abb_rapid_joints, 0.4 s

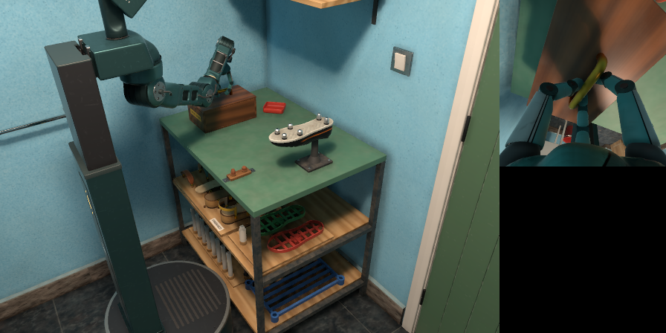R joints -35 59 65 34 -96 137, 525 395 136, 0 4 -100, 1 -100 -4, 22, tips 0 -8 152, 22 12 156, -23 13 156. Torso joints 581. Base. Camera -256 -1260 913, 40 73 -55, 86 -51 -5
MoveAbsJ [-35.3,58.6,65.3,33.6,-95.6,136.9], vmax, fine, tool0;
g_MoveTo 22.4;
Set_thumb [0.0,-7.5,151.6];
Set_index [21.6,12.5,155.6];
Set_middle [-22.5,13.0,155.7];
Set_torso [581.1];
Set_base [0.0,0.0,0.0];

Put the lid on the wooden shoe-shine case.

MoveAbsJ [-35.3,58.7,65.1,33.5,-95.6,136.9], vmax, fine, tool0;
g_MoveTo 42.9;
Set_thumb [0.0,-16.5,150.3];
Set_index [32.3,19.0,155.9];
Set_middle [-34.5,19.7,156.0];
